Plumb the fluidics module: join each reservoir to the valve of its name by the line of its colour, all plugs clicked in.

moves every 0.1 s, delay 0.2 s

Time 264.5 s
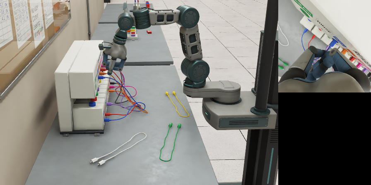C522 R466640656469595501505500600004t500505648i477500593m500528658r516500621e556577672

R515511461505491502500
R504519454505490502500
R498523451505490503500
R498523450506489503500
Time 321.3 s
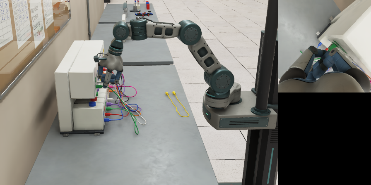C522 R460646626471596500498500600000t500506648i477500593m500520656r516500622e550588635

R494499501498504502500
R497499501497507502500
R500499501
R502500501t500500499
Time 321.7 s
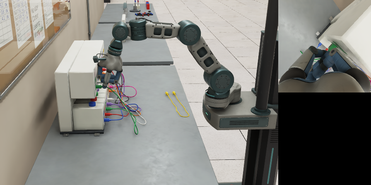C522 R460647626470595499502501600000t500506648i477500593m500520656r516500622e551588635

R502500501
hold
hold
hold
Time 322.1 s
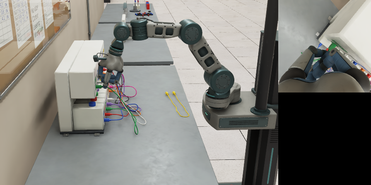C522 R460647626469595499504502600000t500504648i477500593m500519656r516500622e552587635

hold
R501499500
R502499500
hold
hold
Rm500510502
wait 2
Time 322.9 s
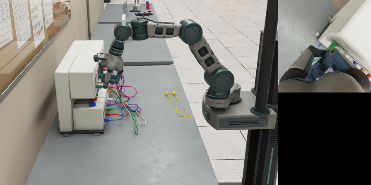C522 R460647626469595499504502600000t500504648i477500593m500520656r516500622e552587635

Rt500501500
Rm500501500
hold
hold
hold
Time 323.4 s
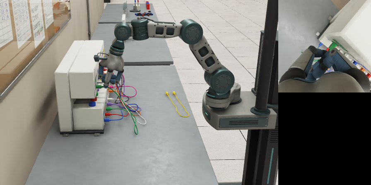C522 R461646626469595499504502600004t500505648i477500593m500528657r516500622e553587635

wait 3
R499500501
hold
hold
R503495501
R507489501
R516485501
R524483502500501499500
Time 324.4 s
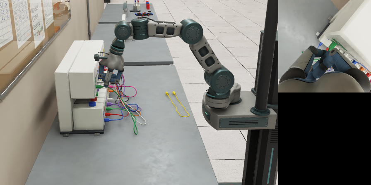C522 R462644627469595499504502600004t500505648i477500593m500528657r516500622e554586635

R534485509500504498500
R539491519499507496500
R537499531499511493500
R531506541499515491500
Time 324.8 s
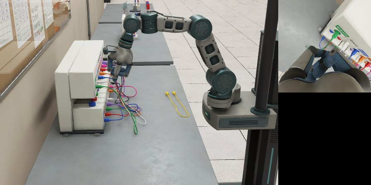C522 R475639631471596500510503599004t500505648i477500593m500528657r516500622e566581637

R528510544499517490500
R528509545499517490500e505500507
R529509545500517490500
R529510544501517491500
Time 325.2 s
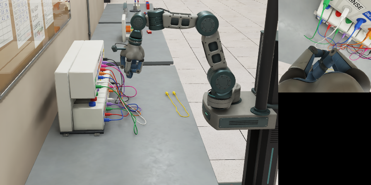C522 R489642649484599503533502594004t500505648i477500593m500528657r516500622e571579640

R528511544502517491500
R528510545503517491500
R528512544503518491500
R527514544504518491500
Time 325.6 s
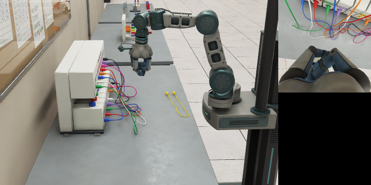C522 R502646668498600507556495583004t500505648i477500593m500528657r516500622e572579643

R525518544505517491500
R524521544505517491500
R522524544505517491500
R521526543506517492500
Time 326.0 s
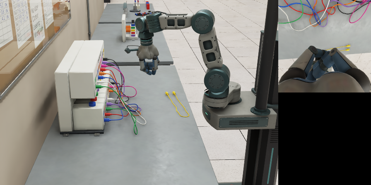C522 R514653686513599510574484565004t500505648i477500593m500528657r516500622e567579648

R519528542507517492500
R519529541508517492500
R518531542508516493500
R518531542509516493500
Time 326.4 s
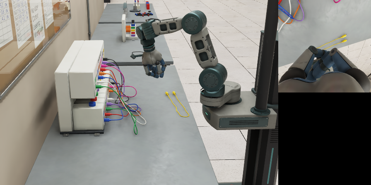C522 R523664704527595514585469543004t500505648i477500593m500528657r516500622e557582657

R518530541509515493500
R516530539509515494500
R514530535509513495500
R512529528508510496500
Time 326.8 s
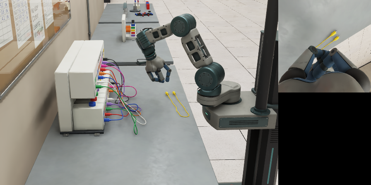C522 R531677722541590517588457518004t500505648i477500593m500528657r516500622e547588668

R507524515
R502517505
R500510500
R499505499
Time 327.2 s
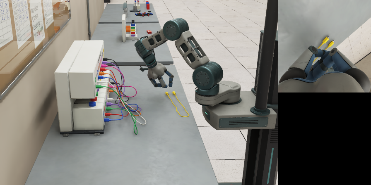C522 R535688730546587519588452506004t500505648i477500593m500528657r516500622e542593675

R499502500500500500500
hold
hold
hold
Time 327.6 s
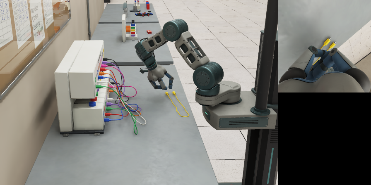C522 R535689730546587519588452506004t500505648i477500593m500528657r516500622e541594675

R500504499r507500486
R500510499
R500516499500499500500e498508501
R501520499e498511501
R501518500
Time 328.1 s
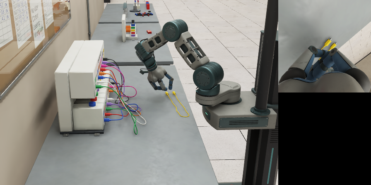C522 R535692729546587519588452507004t500505648i477500593m500528657r516500622e541596675

R500514500
R499510500
R499506500
hold
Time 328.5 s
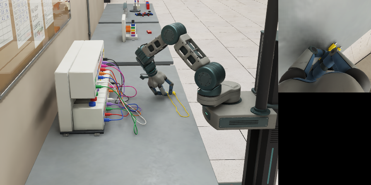C522 R535699729546587519588452507004t500505648i477500593m500528657r516500622e539599677

hold
Rm500493501
Rm500486495
Rm500484493
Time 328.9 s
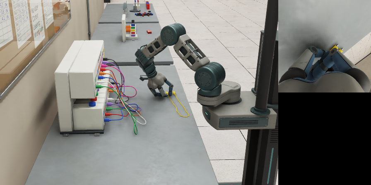C522 R535700729546587519588452507004t500506647i477500593m500528658r516500622e539599677

R500501500m500484493
Rm500484492
Rt500501499
Rt500502499
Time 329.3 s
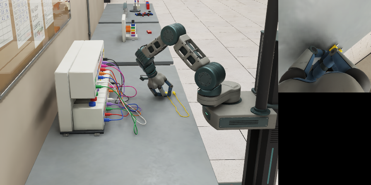C522 R535700729546587519588452507000t500505648i477500593m500521656r516500622e539599677

hold
Rt500504498
hold
hold
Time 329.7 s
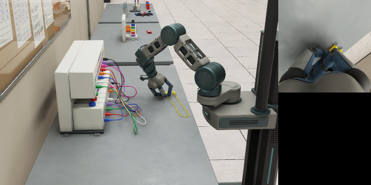C522 R535700729546587519588452507000t500505648i477500593m500521656r516500622e539599677

R500497500
R499492500499499502500
R499486499497496504500t500501499
R499482499494494507500t500501498
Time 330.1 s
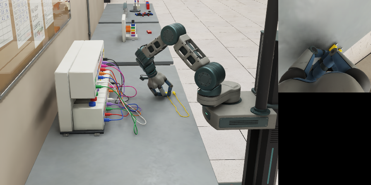C522 R535698729545587519588453508000t500505648i477500593m500520656r516500622e540598676

R498482499492492510500t500502498m500485492
R497484499491491511500t500503497
R498485498491491511500t500505497
R497486498492491511500t500506496m500485492
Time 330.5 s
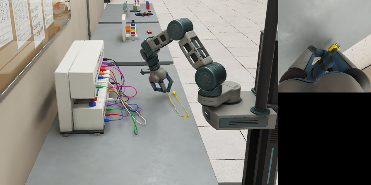C522 R533691729531594514591466522000t500504648i477500593m500519656r516500622e550591674

R498489499494493509500
R499492500496495506500
R499496500497497503500
Rt500501500
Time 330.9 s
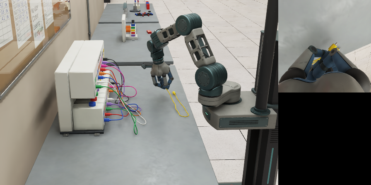C522 R532687728517598508592481535000t500505648i477500593m500520656r516500622e557586673

Rt500502500
hold
R500499500t500503499r508500484
R499497498500497501500t500503499
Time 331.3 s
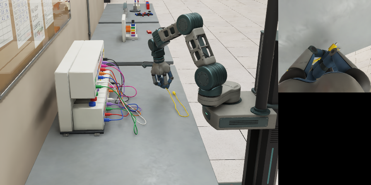C522 R532686728516598507592482536000t500505648i477500593m500521656r516500622e558586673

R496494494499493503500t500504498m500484492
R493488488497486506500
R490482484497479508500t500504497
R487479479497473510500t500504496
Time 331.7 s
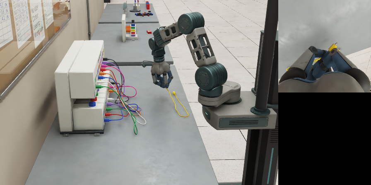C522 R530683725511599507588487546000t500506648i477500593m500521657r516500622e561584670

R483478476498469512500
R479483476499467513500
R475491477501467514500
R470500478503467514500
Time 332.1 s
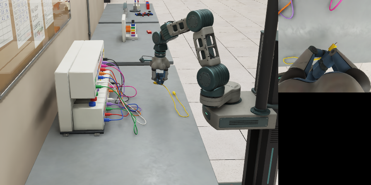C522 R522675715492599505560501580000t500505648i477500593m500520657r516500621e569580662

R467506479504468514500
R460510483505473513500e496507505
R454513487505479511500e487511510
R450514491503487507500
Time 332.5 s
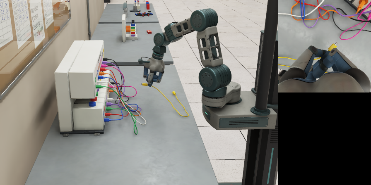C522 R507676707470595503517503598000t500505648i477500593m500520657r516500621e571580660

R449513496501494503500
R451514499
R455514499
R463517499
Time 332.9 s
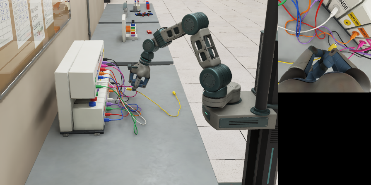C522 R486682704465594501504501600000t500505648i477500593m500520657r516500621e559586666

R471519500
R479515501
R485508501501500501500
R491503500
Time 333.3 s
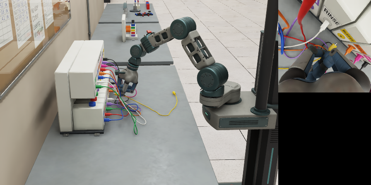C522 R473689704465594501504501600000t500505648i477500593m500520657r516500621e548591670

R495501500
hold
hold
hold
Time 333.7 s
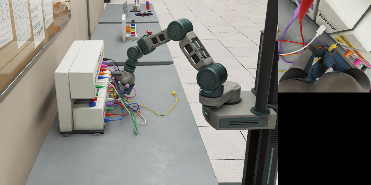C522 R470690704464593502504500600000t500505648i477500593m500520657r516500621e546593671

hold
hold
hold
hold
hold
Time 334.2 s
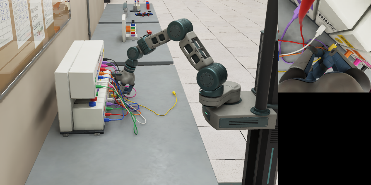C522 R470690704464593502504500600000t500505648i477500593m500520657r516500621e546592671

hold
hold
hold
hold
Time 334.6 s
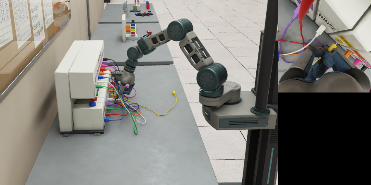C522 R470690704464593502504500600000t500505648i477500593m500520657r516500622e546592671

R497500500500501498500
R494499500500501497500
R493499500500500497500
R494499500
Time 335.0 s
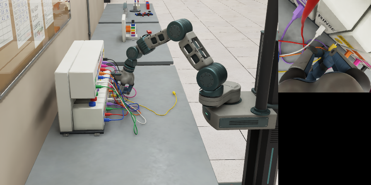C522 R469690704466594502505500600000t500505648i477500593m500520657r516500622e545593671

R495499501500500501500
R494497500500500503500
R494494500500500505500
R494493499500500505500
